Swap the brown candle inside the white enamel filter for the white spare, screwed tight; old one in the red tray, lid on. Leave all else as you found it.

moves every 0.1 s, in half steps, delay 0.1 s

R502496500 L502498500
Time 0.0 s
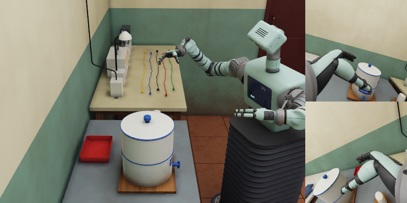C528 R526661665487529405401504515080t513490603i518589604m503590605e599699733 L594660526444536574583528549081t513510603i518411604m503411605e704679490

R504488502e508480510 L504490500
R506474502500500502500e522448522 L506474502500500502500e500484500
R506460502e526426524 L506460502e500472500
R504458502e524420520 L506458502e500460498
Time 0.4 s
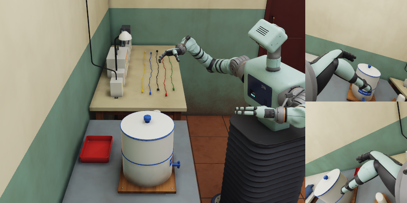C528 R526657665487529405401504515080t513490603i518589604m503590605e601694735 L594656526444536574583528549081t513510603i518411604m503411605e704677490

R502470500e518434516 L502470500e500464498
R498488498500500498500e512458512 L498488498500500498500e496480498
Re504482506 L496498498e496496498
R498500500
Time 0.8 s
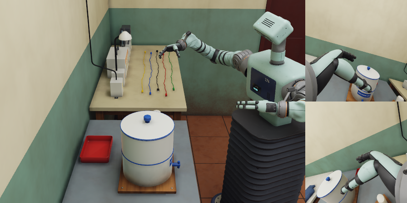C528 R526653665487529405401504514080t513490603i518589604m503590605e606679739 L594651526444536574583528549081t513510603i518411604m503411605e704670490

hold
hold
hold
B504502498
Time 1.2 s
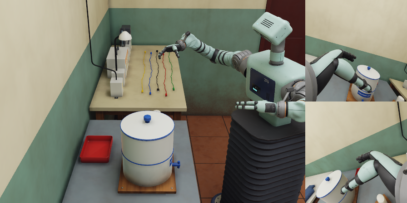C528 R526653665487529405401504515080t513490603i518589604m503590605e606680739 L593651526444536574583528549081t513510603i518411604m503411605e704671490

R502496500 B513507494
B523512489
B533517485
B542521482
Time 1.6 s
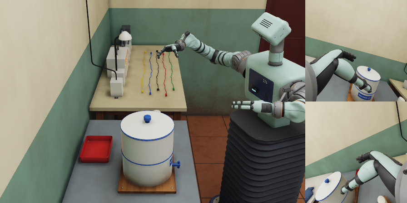C528 R523652663485528405402504517080t513490603i518589604m503590605e604680735 L587651523446537575584528547081t513510603i518411604m503411605e698671484

B549524478
B553526476
B556528474
B557528474
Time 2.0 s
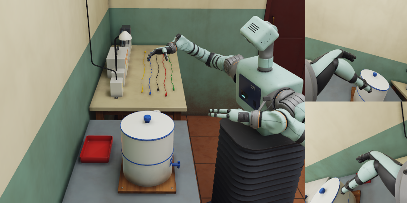C528 R508653654479529407403504524080t513490603i518589604m503590605e596680722 L563651509451536579587528541081t513510603i518411604m503411605e673671465

B556527475
B552526476
B547524478
B541521482
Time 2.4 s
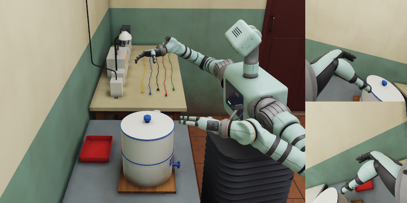C528 R492653645472529409405505531080t513490603i518589604m503590605e585680707 L535652497457536583590528534081t513510603i518411604m503411605e642671445

B532516486
B522511490
B511506494
hold
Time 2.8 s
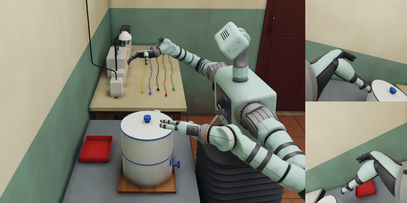C528 R483653641468529410406505535080t513490603i518589604m503590605e578680699 L521652491461536584591528531081t513510603i518411604m503411605e623671434

hold
hold
hold
hold
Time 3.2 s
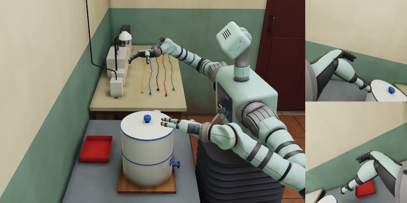C528 R485653643468529410406504535080t513490603i518589604m503590605e578680698 L522651492461536584591528530081t513510603i518411604m503411605e622671434

hold
hold
hold
hold
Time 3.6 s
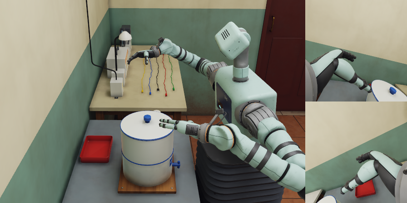C528 R484653642468529410406504535080t513490603i518589604m503590605e578680698 L521651492461536584591528530081t513510603i518411604m503411605e622671434

R500498498498500498500
R494502490490498492500
R490504480482498482500e478504496
R484508472474498472500e468504495
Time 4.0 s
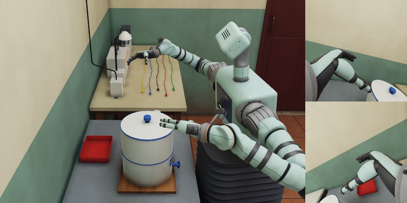C528 R483653640471524407407513533080t513490603i518589604m503590605e575680698 L521651492461536584591528530081t513510603i518411604m503411605e622671434

R479512462465496465500e460500493
R475514450459496455500e450500489
R471516440455496445500e440498485
R471518432455498435500e434492483
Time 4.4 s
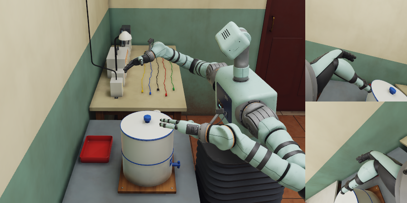C528 R478656631477506403415547523080t513490603i518589604m503590605e568680696 L521651492461536584591528530081t513510603i518411604m503411605e622670434

R469522429457500425500
R471524424461504417500
R475526422466510409500e426464473
R479528426474516404500e429454471
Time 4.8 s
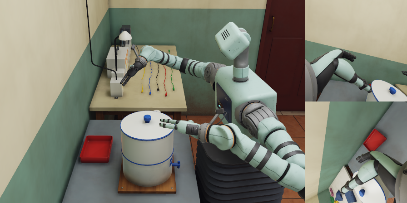C528 R470662612472488405466594499080t513490603i518589604m503590605e548675690 L521651492461537584591528530081t513510603i518411604m503411605e622671434

R483528436484522402500e433446469
R487528448492530400500e437436467
R489526462498540402500e445430467
R494518480506548406500e457426469
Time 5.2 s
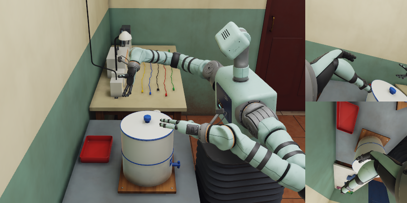C528 R465670601449510415538592489080t513490603i518589604m503590605e534662683 L521651492461536584591528530081t513510603i518411604m503411605e622671434

R498512496510554410500e467424471
R502504510515560418500e473424470
R504496524517564424500e484428474 Le496502500
R507486532517566432500e492430478 Le496500500
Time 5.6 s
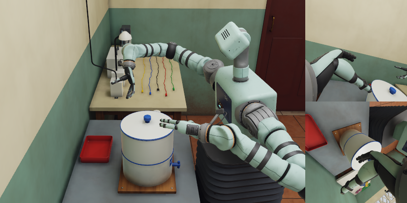C528 R464673603438555445577555468080t513490603i518589604m503590605e529645677 L521652492461536584591528530081t513510603i518411604m503411605e622671434

R509478538515566440500e502434482
R509474540513562448500e506440484
R511472540513558456500e504450484
R511470536511554464500e510458490
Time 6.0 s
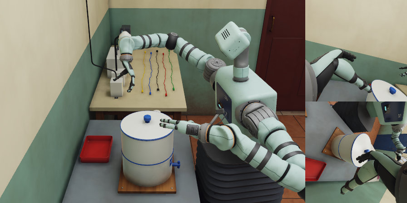C528 R466669613448583480571528435080t513490603i518589604m503590605e530632674 L521651492461536584591528530081t513510603i518411604m503411605e622671434

R511472530507546470500e510466492
R508476524504536478500e508474494
R508482518504526484500e506482496
R506488512502516490500e502488496
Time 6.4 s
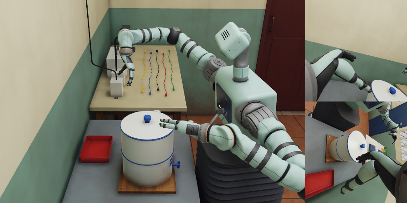C528 R468665618460592495555520419080t513490603i518589604m503590605e532627673 L521651492461536584591528530081t513510603i518411604m503411605e622671434

Re500496498
R502496502
hold
hold
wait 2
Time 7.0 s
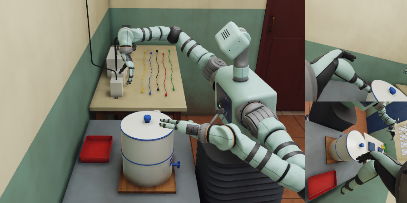C528 R468664620463593498552519417080t513490603i518589604m503590605e533625673 L521651492461536584591528530081t513510603i518411604m503411605e622671434

hold
R504496502
hold
R504496500
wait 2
R502496502t500504501i500496501m500496500 L496498516496504510500t500496501i500504501m500504500
Rm500495500 L487500536488510520500t500490501i500510501m500510500
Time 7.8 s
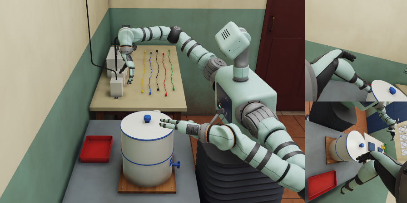C528 R469663619463593498552519417080t513490603i518588605m503589605e533625673 L521651493461536585591531529081t513510603i518412605m503411605e621671434

Rt500504501i500495501m500495500 L471506565480514520500t500489501i500512501m500512500
Rt500506500i500494500m500495500 L461512587476516514500t500487500i500512500m500512500
Rm500495500 L465514587478514502500t500496500i500499500m500501500
Rt500506501i500498500m500498500 L471512573480510494500t500488500i500507500m500504500
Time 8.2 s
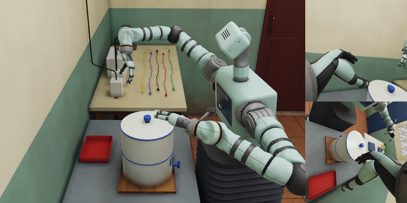C528 R469663619463593498552519417074t513496605i518581606m503583605e533625673 L514654507465544583589543515061t513497605i518425606m503423605e610662431

Rt500501500i500499500m500499500e498500498 L471512565482506490500t500497500i500502500e400494502
Rm500499500 L465516575480506484500t500497500i500503500m500505500e364542512
L460520595476510480500t500498500i500500499m500501500e333542533
L456524605472512478500t501481497i500511499m500506499e331518553
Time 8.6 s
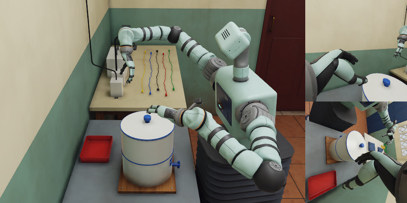C528 R469663619463593498552519417069t513498605i518580605m503581605e533625673 L506659526477561576594534501053t513492605i518427606m504426605e578662434

Rm500499500 L458528605470512477500t500501500i500502500m500502500e345498569
L466530599472512476500t500504500m500502500
L474534590472512478500
L481538576472510478500
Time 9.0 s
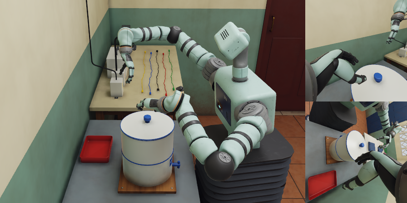C528 R468664620463593498552519417069t513498605i518579605m504580605e533625673 L498666545493576564598519488048t513490605i518430606m504429605e554661446

L489544564476510478500
L497538544482508482500
L500526524488506488500
L504512508
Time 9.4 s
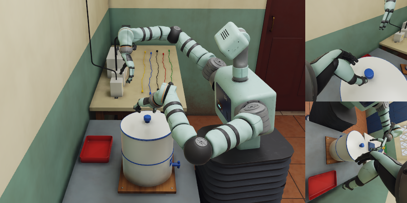C528 R468664620463593498552519417069t513498605i518579605m504580605e534625673 L496676557510586550598501479051t513492605i518429606m504429605e538658461

L504500500
L504496498500500500500
hold
hold
hold
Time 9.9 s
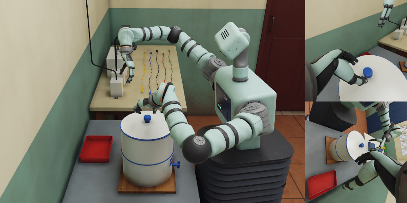C528 R468664620463593498552519417069t513498605i518579605m504580605e534625673 L496677557511586549598500479051t513492605i518429606m504429605e538658462

hold
L504494500
R504496496
L504496498
hold
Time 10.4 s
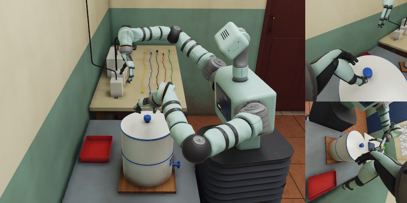C528 R469663620463593498552519417069t513498605i518579605m504580605e533625673 L496677557511586549598500479051t513492605i518429606m504429605e538657462

hold
L502508504t500496500i500504500m500504500
R502498500 L500518510t500495500m500505500
L500528514i500504500m500505500
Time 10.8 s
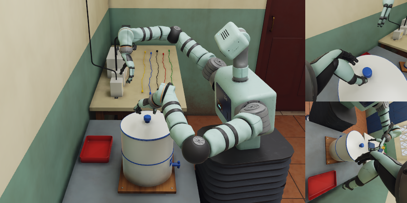C528 R469664620463593498552519417069t513498605i518579605m504580605e533625673 L496679558511586549598500479046t513490605i518431606m504431605e537659462

L500536518t500496500i500505500m500505500
L504534518t500496500i500505500m500505500
L506530516t500496500i500505500m500505500
L506522514t500496500i500506500m500505500
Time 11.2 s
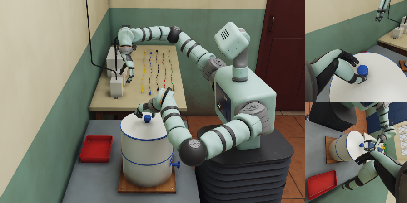C528 R468664620463593498552519417069t513498605i518579605m504580605e533625673 L496687563511586549598500479036t513486605i518437606m504437605e535664465

L504514508t500496500i500506500m500505500
L504506504t500496500i500506500m500505500
Lt500496500i500501500m499500500
Lt500497499i500503499m500501500
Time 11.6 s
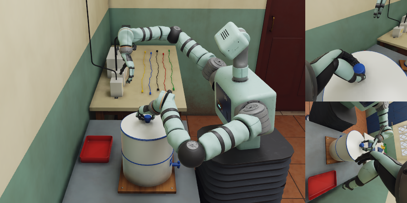C528 R468664620463593498552519417069t513498605i518579605m504580605e533625673 L497689564511586549598500479029t513483605i518441606m504441605e535666466

Lt500490498i500507498m500502499
Lt501485496i499511497m501505498
L502498498t501484496i499511497m500506498
Lt501484496i499512497
R504496496 L502496498
R508498490502500500500 L502486498
R512502484502498500500 L502472498
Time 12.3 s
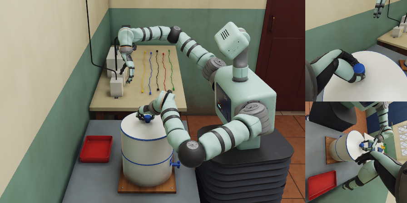C528 R469664619463593498552519417069t513498605i518579605m504580605e533625673 L497688564511586549598500479027t513481604i517442605m503442605e535665466

R520506472504488498500 L502454492
R527510460508478494500 L502440482
R531512451512470492500 L499450450
R531512449514464492500 L499470420
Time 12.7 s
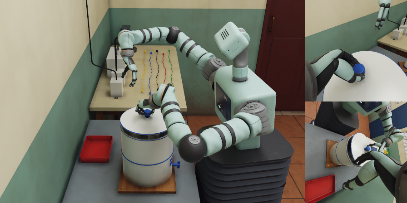C528 R473666613466594498562521424069t513498605i518579605m504580605e531625671 L496679561511587549598500479027t512481604i517442605m503442605e535660465

R531512447514462490500 L496486402
R531512449512462490500 L496494396e561512437
R531514451512462490500 L496498396
R531514453512462490500 L494498400
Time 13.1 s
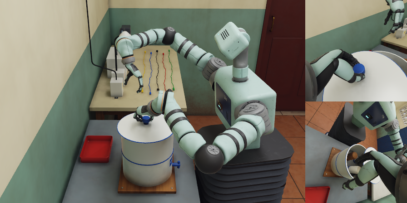C528 R479670602473596499582522448069t513498605i518579605m504580605e525623662 L495677540511586549598500479027t512481604i517442605m503442605e547659452

R531512453510460490500 L494498400
R531514453508460490500 L496498400
R529514453508460490500 L496498400
R529514453508460488500 L494498398
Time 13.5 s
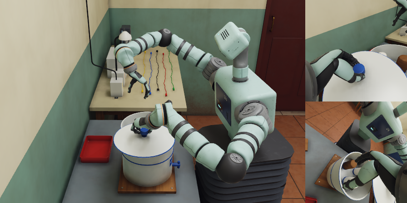C528 R487674590482598499597517481069t513498605i518579605m504580605e517622647 L493678514511586550598500479027t512481604i517442605m503442605e565659439

R531514453506462488500 L494496398
R531514453504460490500 L496496402
R531514453504460490500 L496498402
R531514455504460490500 L494498402
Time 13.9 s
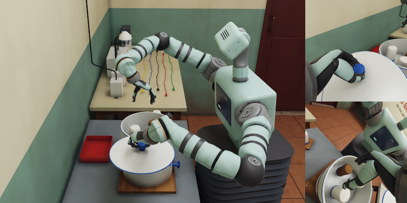C528 R492677580490600499599510508069t513498605i518579605m504580605e514622637 L492678494511586550598500479027t512481604i517442605m503442605e573658435

R529514457502462490500 L494498412
R525512460502466490500 L497498426498500500500
R522508472502474494500 L499496450
R514504484500482496500 L502496472
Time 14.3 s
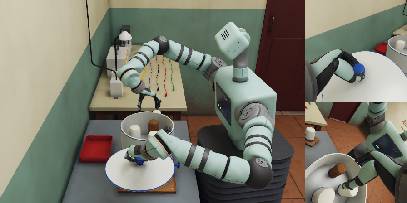C528 R498680570498600501594502535069t513498605i518579605m504580605e512623623 L490679475511586549598500478027t512481604i517442605m503442605e578658434

R508500496 L502494490
hold
hold
hold
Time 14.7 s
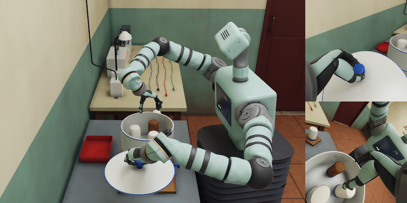C528 R499681569500600500592500540069t513498605i518579605m504580605e512623619 L490679473511586549598500478027t512481604i517442605m503442605e579658434

hold
R504498502
L502494504
L502494506
hold
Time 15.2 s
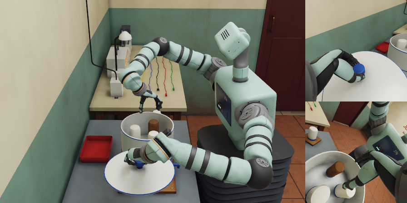C528 R499681568500600500592500540069t513498605i518579605m504580605e512623619 L490679473511586549598500479027t512481604i517442605m503442605e579658434

hold
hold
R506510510500510500500t500503500i500498500m500497500
R512524520500526500500i500499500m500499500 Lt503484496
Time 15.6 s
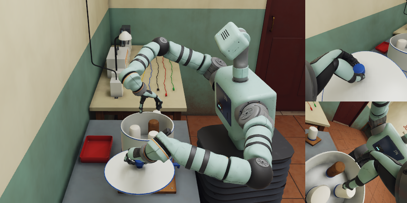C528 R499681569500600500592500540069t513498605i518579605m504580605e512623619 L490679473511586549598500479027t512481604i517442605m503442605e579658434

R519546534498546500500t500508501i500495501m500497500e487534562
R523564542498564500500t500501500i501500500m500499500e489546584
R519568534498568500500t500506500i500496500m500497500e493556582
R512564522500566498500t500499499i500501499m500498500
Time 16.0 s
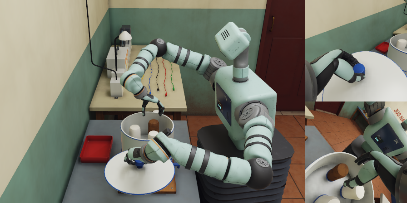C528 R503693575499600500600501501061t513503605i518577606m504578605e510634638 L490679473511586549598500479027t513481604i517442605m503442605e579658434

R508554512500560498500t500503500i500499500m500498500
R506546504500552500500t499498500
R504534502500538500500
R502520502498524500500
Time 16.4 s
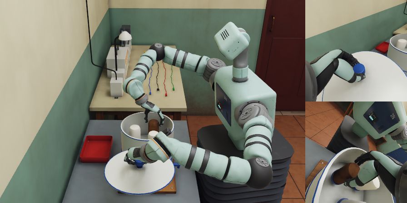C528 R504704577500600500593500463058t513505605i518576606m504576605e510640646 L490679473511586549598500479027t513481604i517442605m503442605e579658434

R502508504t500499500
R502500504500502500500
hold
hold
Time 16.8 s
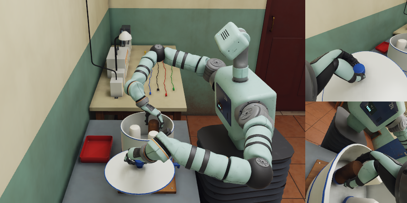C528 R504708577500600500588500453060t513503605i518576606m504576605e511642649 L490679473511586549598500479027t513481604i517442605m503442605e579658434

hold
hold
R502498506
hold
